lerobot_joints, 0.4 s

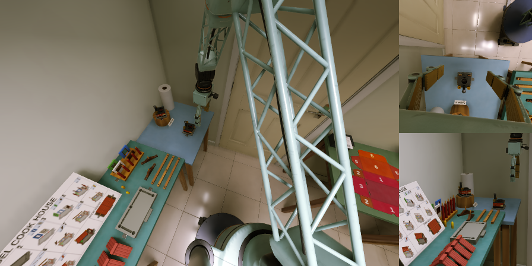R joints -35 48 106 1 26 -52, 656 442 218, 0 2 -100, -100 7 0, 136. Torso joints 255. Camera 47 235 944, 53 20 -82, 35 -94 0
{"j1.pos": -35.0, "j2.pos": 47.8, "j3.pos": 105.7, "j4.pos": 1.3, "j5.pos": 25.8, "j6.pos": -51.9, "grip.pos": 77, "t1.pos": 255.3}

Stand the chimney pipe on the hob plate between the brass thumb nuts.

{"j1.pos": -34.3, "j2.pos": 47.6, "j3.pos": 106.3, "j4.pos": -0.5, "j5.pos": 26.0, "j6.pos": -55.3, "grip.pos": 85, "t1.pos": 255.3}
